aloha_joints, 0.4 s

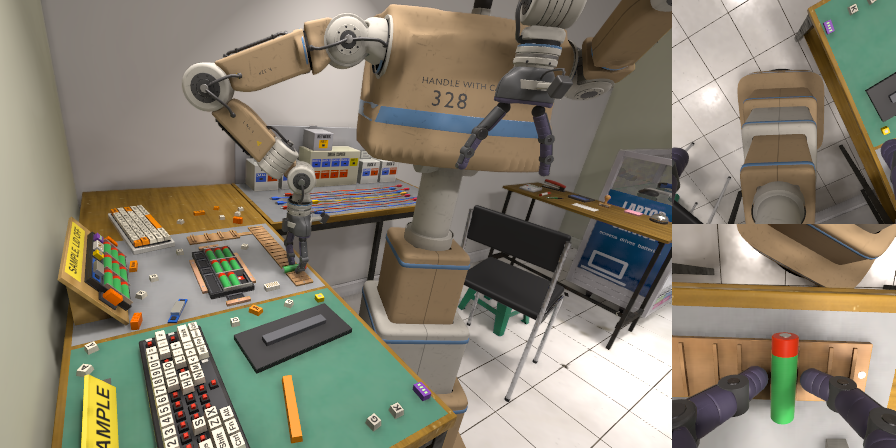R joints 3 73 -94 127 3 -55 64, 21 -353 24, 0 0 -100, 91 42 0, 21, tips 0 -19 146, 0 19 147. L joints 120 -13 -91 90 -81 29 -75, 283 -26 380, 0 0 -100, 0 -100 0, 126, tips 0 75 146, 0 -74 147. Torso joints 638. Base. Camera 827 -379 482, -91 14 -38, 10 99 11
[2.099, -0.235, -1.591, 1.563, -1.420, 0.510, -1.309, 1.00, 0.000, 0.075, 0.146, 0.000, -0.074, 0.147, 0.048, 1.277, -1.643, 2.222, 0.047, -0.952, 1.118, 0.17, 0.000, -0.019, 0.146, 0.000, 0.019, 0.147, 0.638, 0.000, 0.000, 0.000]

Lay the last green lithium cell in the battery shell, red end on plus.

[2.099, -0.235, -1.591, 1.563, -1.420, 0.510, -1.309, 1.00, 0.000, 0.075, 0.146, 0.000, -0.074, 0.147, 0.048, 1.278, -1.643, 2.223, 0.047, -0.951, 1.119, 0.09, 0.000, -0.014, 0.146, 0.000, 0.014, 0.147, 0.638, 0.000, 0.000, 0.000]
